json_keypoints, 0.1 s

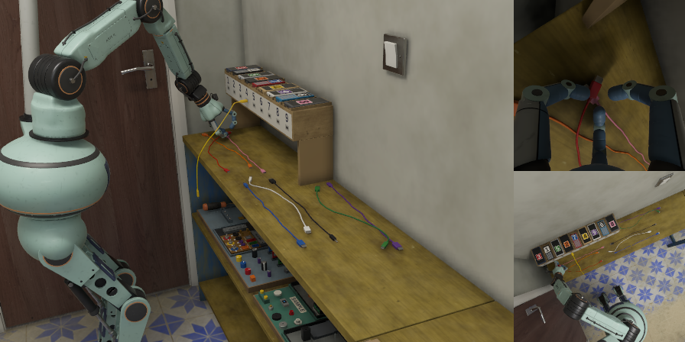R 576 246 779, 53 -7 -84, 30 -92 26, 28, tips 0 -23 132, 19 11 132, -19 11 133. Base. Camera -194 -1720 1460, 38 85 -37, 90 -43 -5
{"arm": {"points": [512.2, 254.7, 880.5, 568.8, 268.1, 772.8, 583.0, 224.0, 785.5], "thumb": [0.0, -22.5, 132.3], "index": [18.7, 10.7, 132.3], "middle": [-19.1, 10.9, 132.8]}, "base": [0.0, 0.0, 0.000]}

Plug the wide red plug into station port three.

{"arm": {"points": [503.3, 255.1, 894.5, 559.8, 268.7, 786.8, 574.1, 224.3, 799.5], "thumb": [0.0, -22.2, 132.7], "index": [18.7, 10.9, 132.2], "middle": [-19.1, 10.8, 132.9]}}
